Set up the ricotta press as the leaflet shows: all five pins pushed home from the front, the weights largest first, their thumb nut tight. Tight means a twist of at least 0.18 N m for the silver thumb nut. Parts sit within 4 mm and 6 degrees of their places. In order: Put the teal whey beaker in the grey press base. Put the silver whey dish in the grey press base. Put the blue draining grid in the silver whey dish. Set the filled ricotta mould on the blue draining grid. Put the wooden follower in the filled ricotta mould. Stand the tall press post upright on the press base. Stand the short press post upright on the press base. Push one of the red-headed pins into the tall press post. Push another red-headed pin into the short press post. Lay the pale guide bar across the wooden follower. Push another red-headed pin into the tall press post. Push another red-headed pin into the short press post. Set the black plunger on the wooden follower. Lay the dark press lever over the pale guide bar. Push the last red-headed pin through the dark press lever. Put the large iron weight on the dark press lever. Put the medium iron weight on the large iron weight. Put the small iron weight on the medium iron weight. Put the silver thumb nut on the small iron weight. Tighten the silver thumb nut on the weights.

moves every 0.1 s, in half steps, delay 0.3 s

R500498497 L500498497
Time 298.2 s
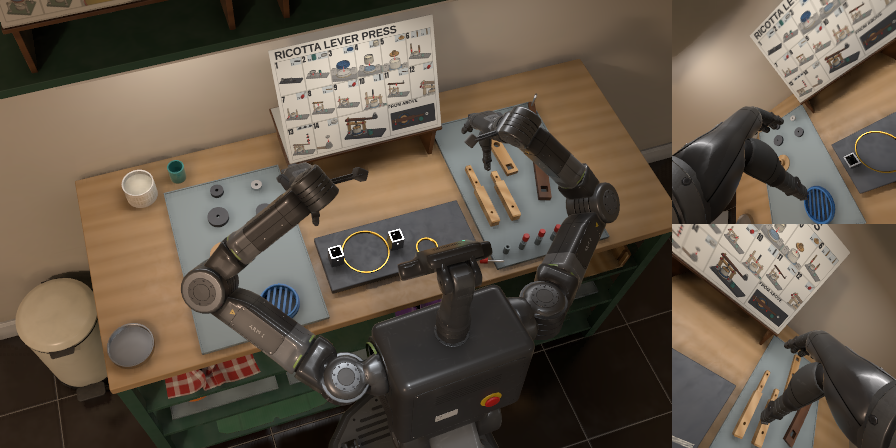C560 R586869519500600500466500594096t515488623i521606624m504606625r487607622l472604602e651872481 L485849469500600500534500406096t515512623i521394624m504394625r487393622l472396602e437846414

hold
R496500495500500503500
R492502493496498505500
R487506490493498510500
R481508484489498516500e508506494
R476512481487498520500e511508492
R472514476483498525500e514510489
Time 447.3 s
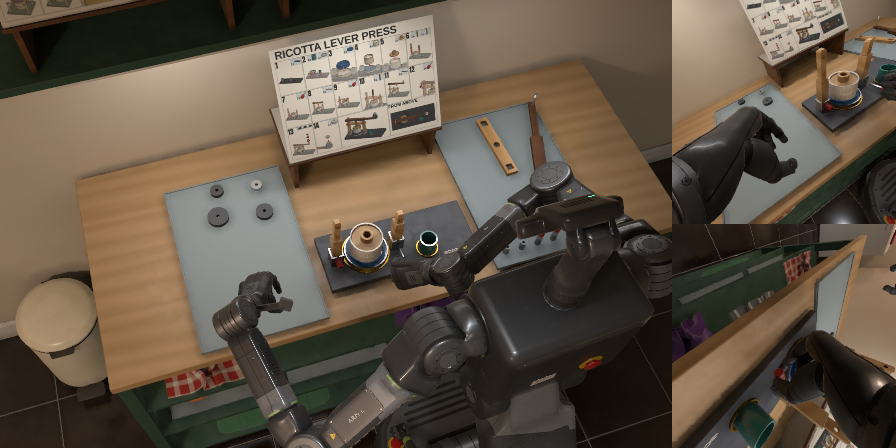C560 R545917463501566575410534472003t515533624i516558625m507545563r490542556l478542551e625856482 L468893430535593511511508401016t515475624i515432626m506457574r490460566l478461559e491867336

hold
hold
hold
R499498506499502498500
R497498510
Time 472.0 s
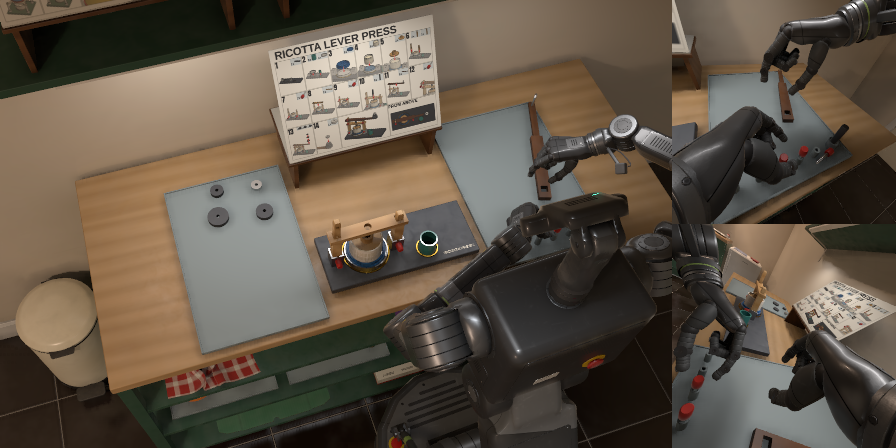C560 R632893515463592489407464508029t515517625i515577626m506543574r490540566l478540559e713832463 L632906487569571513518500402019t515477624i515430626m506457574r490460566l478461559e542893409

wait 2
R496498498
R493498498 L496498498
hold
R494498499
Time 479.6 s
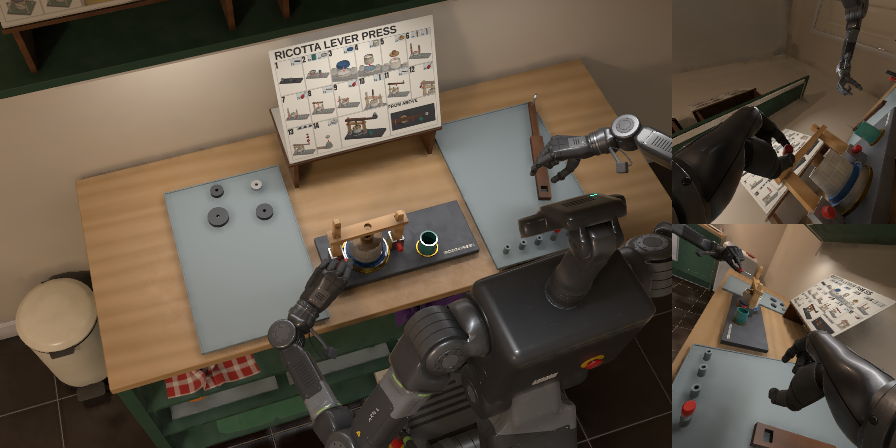C560 R633893516464593488407465511029t515517625i515577626m506543574r490540566l478540559e714832463 L507892451537535586453587485003t515466624i516442625m507455563r490458556l478458551e510885341

hold
L498500501
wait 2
L498500504
L496498505
L496498508500502500500
L496496511
L496498511e487498510
L496498511
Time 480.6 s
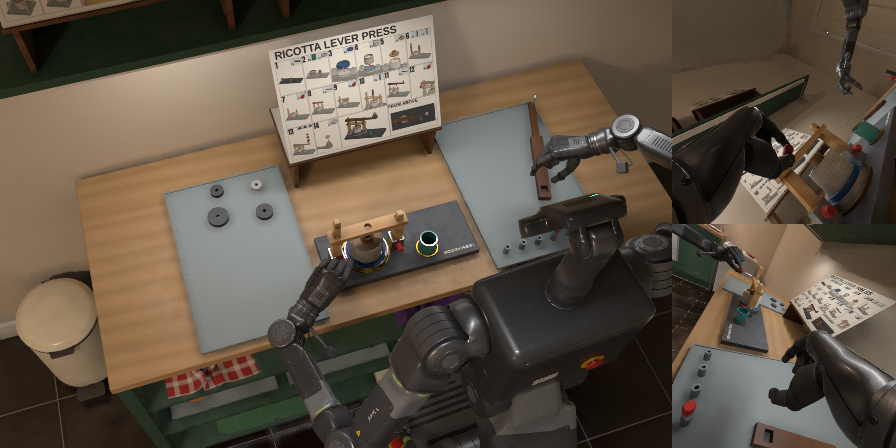C560 R633893516464593488407465511029t515517625i515577626m506543574r490540566l478540559e714832463 L507892451537535586453587485003t515466624i516442625m507455563r490458556l478458551e510885342

L496500511
L496498511
L496500511
L496498511
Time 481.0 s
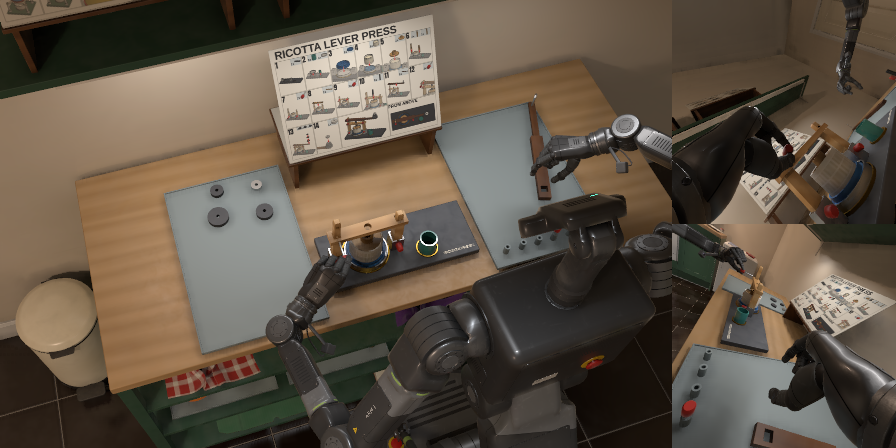C560 R633893516464593488407465511029t515517625i515577626m506543574r490540566l478540559e714832463 L506892453538536585453587485003t515466624i516442625m507455563r490458556l478458551e508885344

L496500511
L496498511
L496500511
L494500512
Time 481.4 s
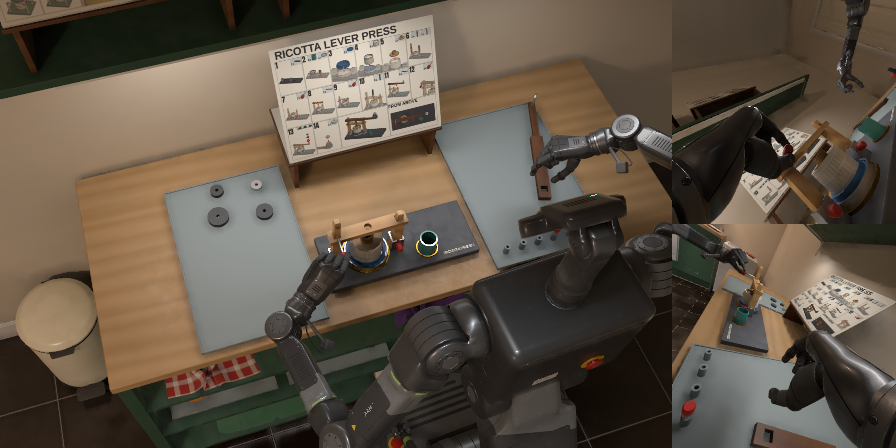C560 R633893516464593488407465511029t515517625i515577626m506543574r490540566l478540559e714832463 L505892455538535585453587485003t515466624i516442625m507455563r490458556l478458551e507886346

L496500511
L497498512
L497498512
L496500511
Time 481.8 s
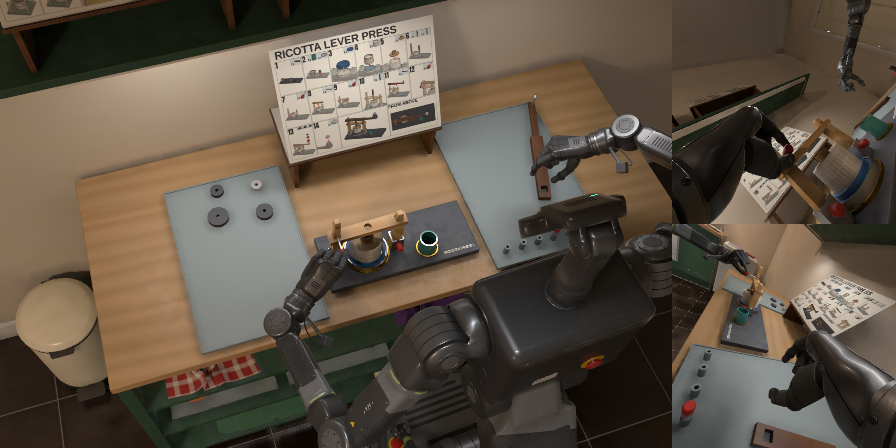C560 R633893516464593488407465511029t515517625i515577626m506543574r490540566l478540559e714832463 L504892458538535585453587485003t515466624i516442625m507455563r490458556l478458551e507886348

L494500509
L496498511
L496498511
L496500511
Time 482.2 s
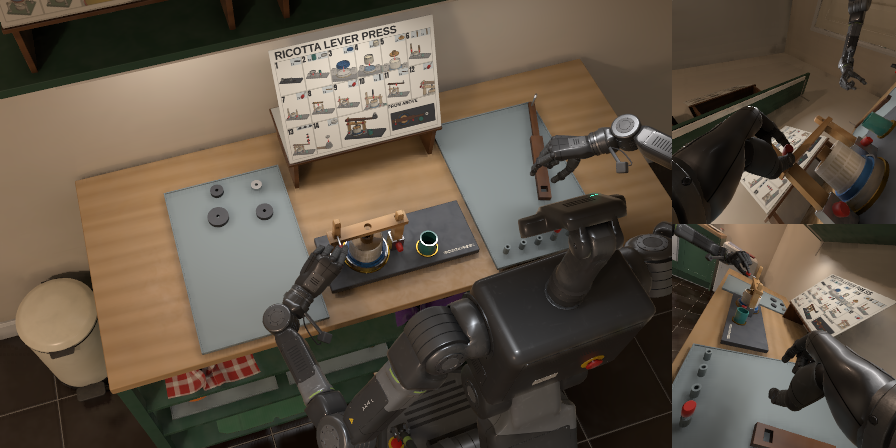C560 R633893516464593488407465511029t515517625i515577626m506543574r490540566l478540559e714832463 L504892460538535585453587485003t515466624i516442625m507455563r490458556l478458551e506886350

L496500511
L496498511
L496500511
L497500510
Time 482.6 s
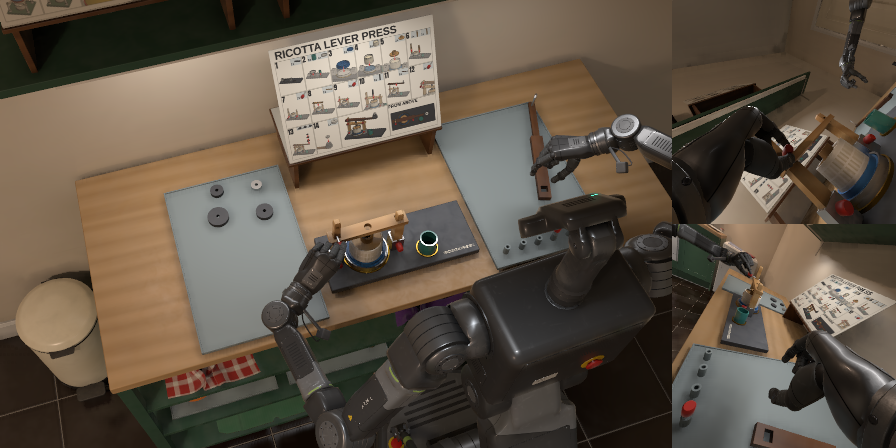C560 R633893516464593488407465511029t515517625i515577626m506543574r490540566l478540559e714832463 L503892462538535585453587485003t515466624i516442625m507455563r490458556l478458551e505887352

L498498507
hold
hold
hold
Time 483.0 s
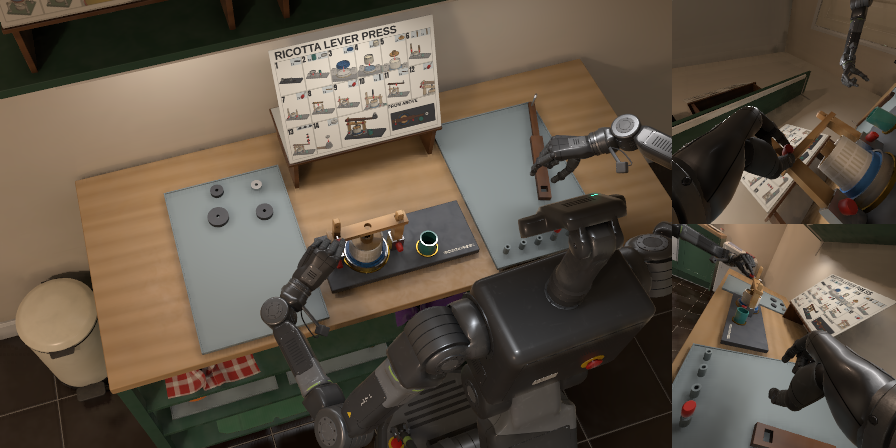C560 R633893516464593488407465511029t515517625i515577626m506543574r490540566l478540559e714832463 L502892464538535585453587485003t515466624i516442626m507455563r490458556l478458551e505887355

R495492494496500501500t500505500i500493500 Lt502487496i502513495
R489486486488502501500 Lt499500500i500501500
R485482476478504504500t500505500 Lt500501500i500499500
R481482467471504504500t500505499i500494499 Lt500501500i500499500
R483488463464506505500t500502500i500499500 Lt500501500i500498500
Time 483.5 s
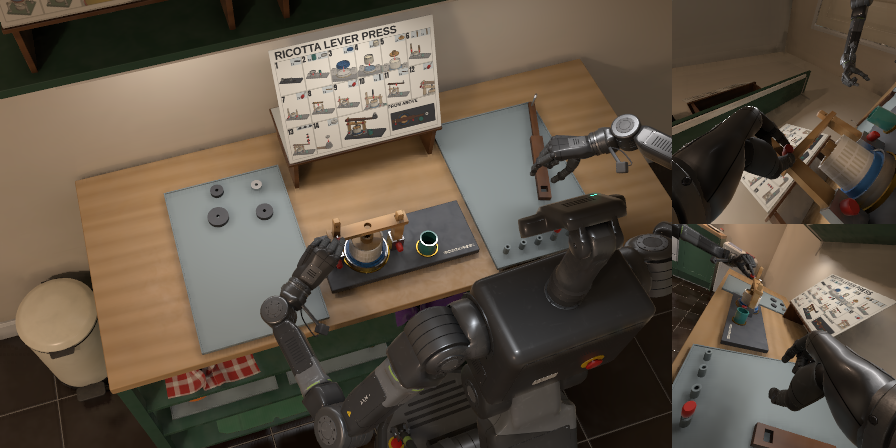C560 R632892516464592488407465511027t515518625i515576626m506543574r490540566l478540559e714832463 L502891465538535585453587485003t515467624i516442626m507455563r490458556l478458551e505887355

R490496463462508503500 L499500498t500502500i499498500
R498500464462512503500i500502500 L500498493t500508499i499491499m500502503r500500503l500501503e494494492
R505500466464514502500 L498496484t500506500i499493500m500502505r500501504
R512500469463514500500 L497494470t500503500i500495500m500501508r500503504l501502506
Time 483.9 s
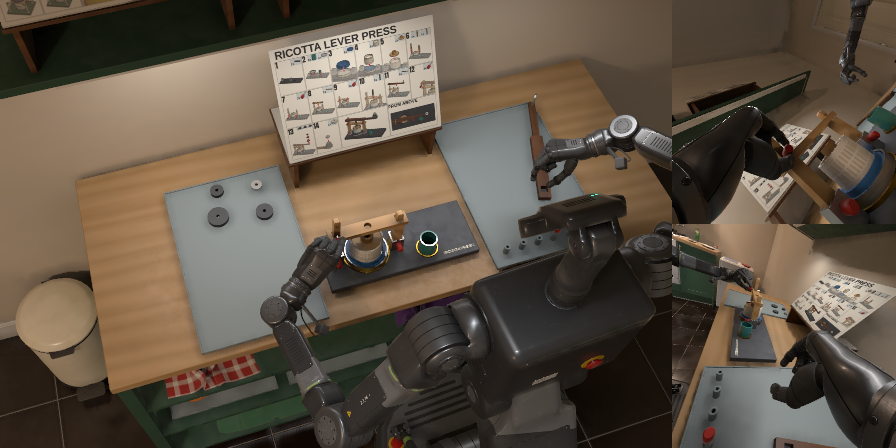C560 R629889510462589475408465518018t515523624i515569626m506543574r490540566l478540559e714831463 L502891465538535585453587485006t515469624i516440626m507455563r490458556l478458551e505887355

R520502470464516499500 L497492460r500501505l500501503
R527502473465518496500 L498490454m500500504r500500504l500500503
R534502475465518496500 L498488454m500500502r500499503l500500502
R539510476466518495500 L497492462m499500502r500500502
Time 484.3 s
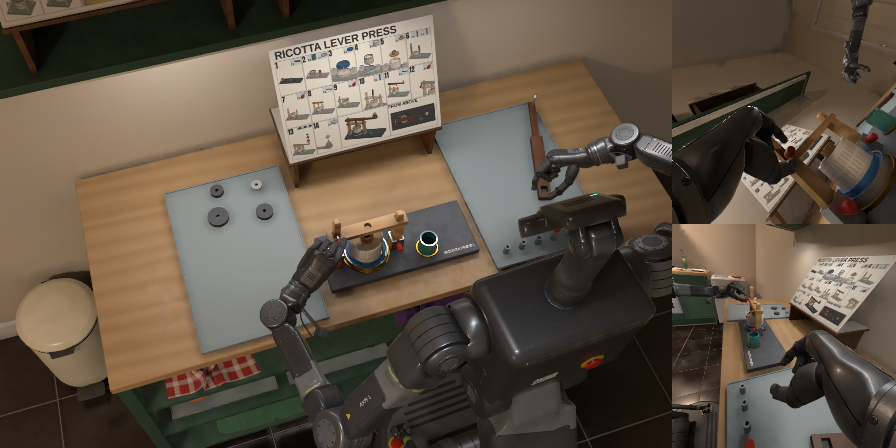C560 R630889502457577454411472537019t515523625i515570626m506543574r490540566l478540559e715831461 L502891461538535585453587485016t515475624i515432626m507457568r490459560l478460554e505886352

R543520478468520494500 L498496477m499500502r500500502l501500501
R540538480472520493500 L497498490m500499502l501500501
R536554485478516494500 Lr500500501
R524564489485510496500 L498500501l500501501
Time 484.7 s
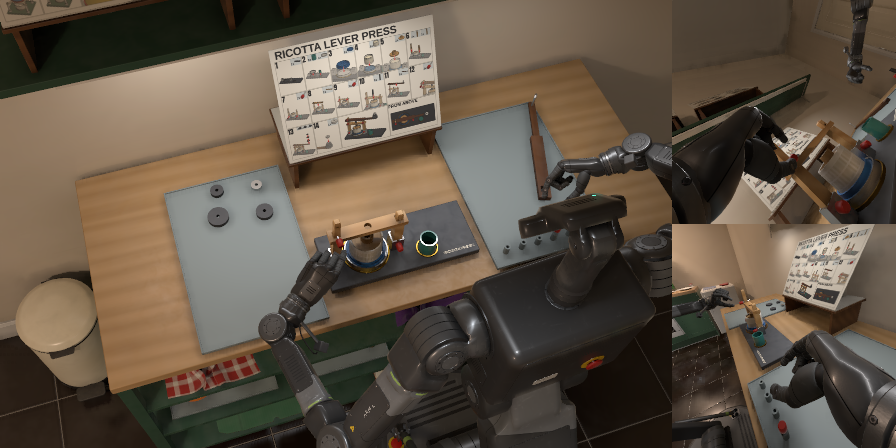C560 R636890496452566442416486553019t515523625i515571626m506543574r490540566l478540559e719829456 L502889452538536585453587485015t515475624i515432626m507457572r490459564l478460558e506884344

R512562496492506499500
R502548499496502498500
R500530500
R498512501
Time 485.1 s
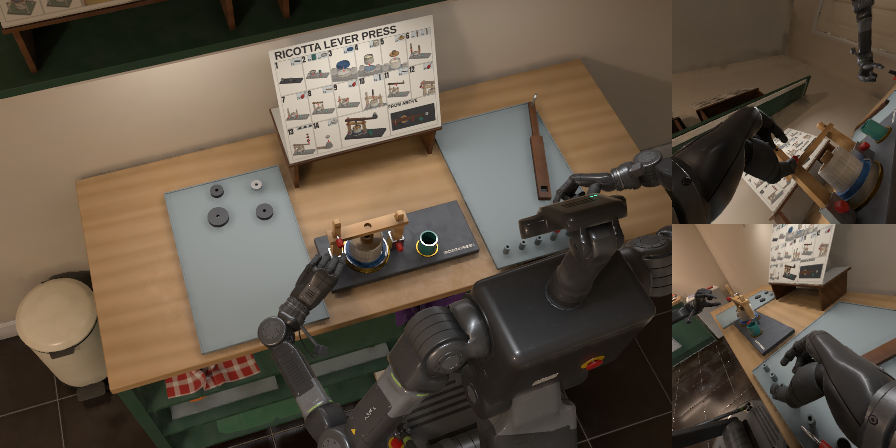C560 R644899492447558438423498563019t515523625i515571626m506543574r490540566l478540559e720830454 L502889451538535585453587485016t515475624i515431626m507456574r490459566l479460559e507884343

hold
hold
hold
hold
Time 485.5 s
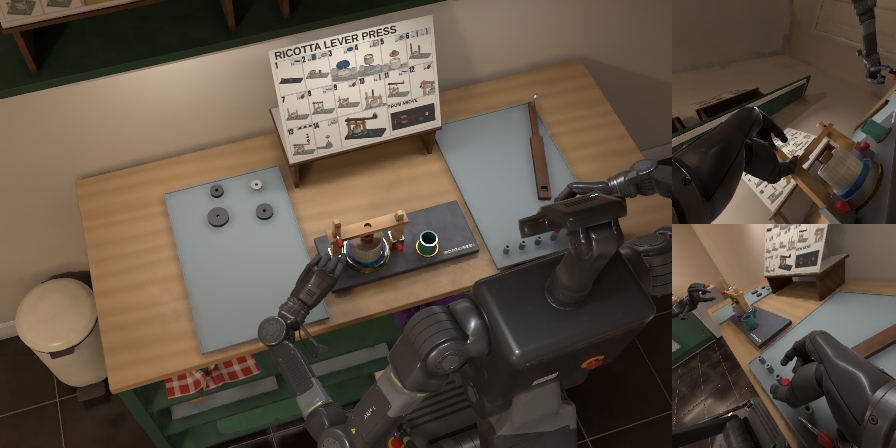C560 R644906492447557437423500564019t515523625i515571626m506543574r490540566l478540559e718833456 L502889451538535585453587485016t515475624i515431626m507456574r490460566l478461559e507884343

R500500503
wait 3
R498508501
R500520500
R499530498
R497534500
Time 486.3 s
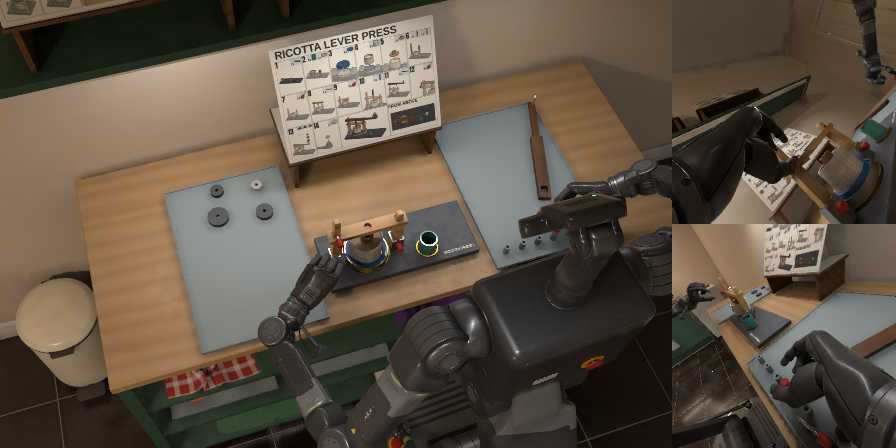C560 R644906492447557437423500564019t515523625i515571626m506543574r490540566l478540559e718833456 L502889451538535585453587485016t515475624i515431626m507456574r490460566l478461559e507884343

R498530501
R498522501
R498510501
R498504501500500500500
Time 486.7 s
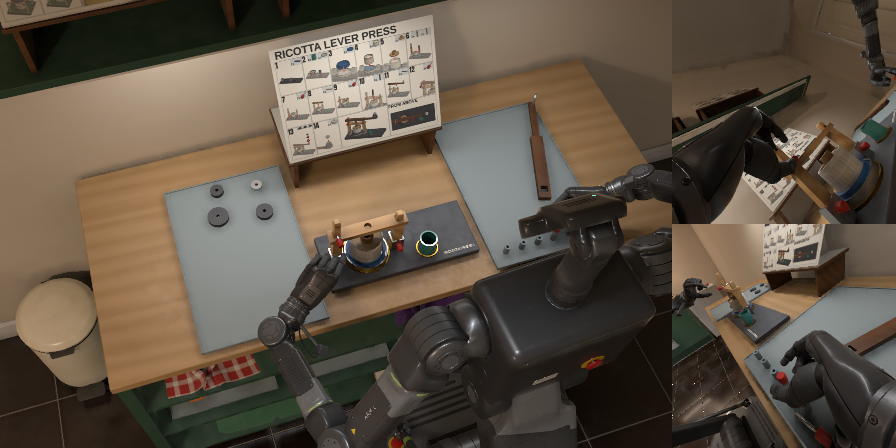C560 R644913492447557437423500564019t515523625i515571626m506543574r490540566l478540559e717836457 L502889451538535585453587485016t515475624i515431626m507456574r490460566l478461559e507884343

hold
hold
hold
Rt500506500i500495500
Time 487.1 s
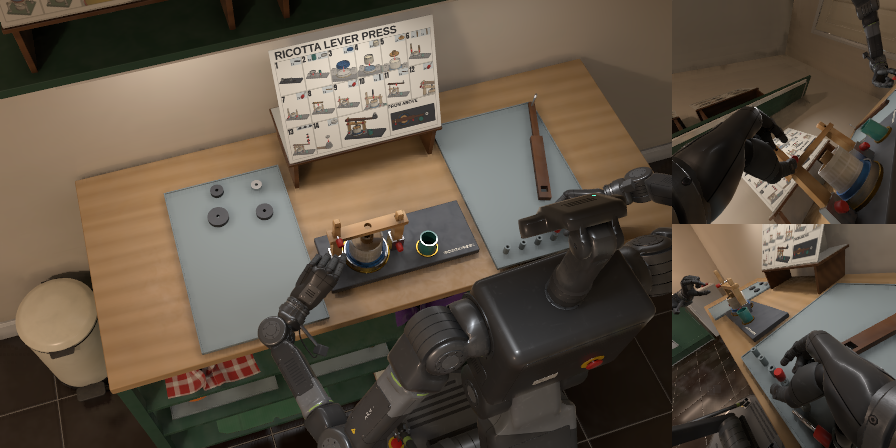C560 R644915492447557437423500564019t515523625i515571626m506543574r490540566l478540559e716838458 L502889451538535585453587485016t515475624i515431626m507456574r490460566l478461559e507884343

hold
Rt500506500i500494500
Rt500505500i500494500
Rt500505500i500494500
Rt500505500i500494500
Rt500505500i501494500
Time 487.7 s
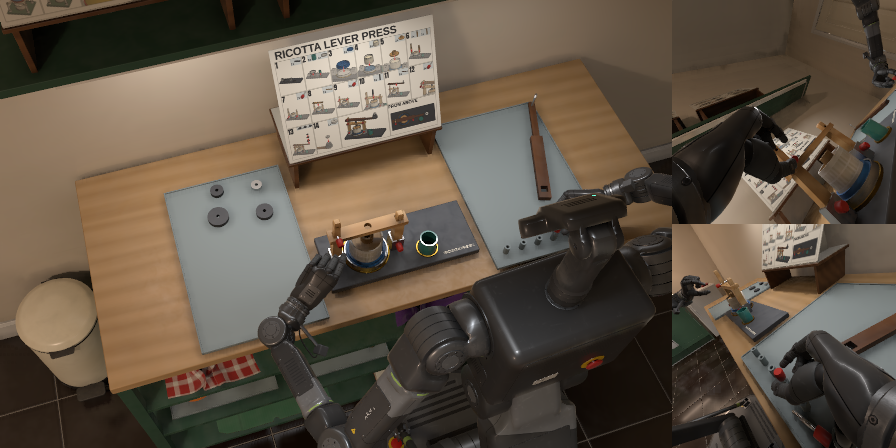C560 R644915492447557437423500564012t515528625i516566626m506543574r490540566l478540559e716838458 L502889451538535585453587485016t515475624i515431626m507456574r490460566l478461559e507884343

Rt500505498i501494498
Rt501515495i502485494m500500497r500500498l501500498
Rt502524490i504477489r500500497
R498492501t503526489i505476489m500500497l501500497
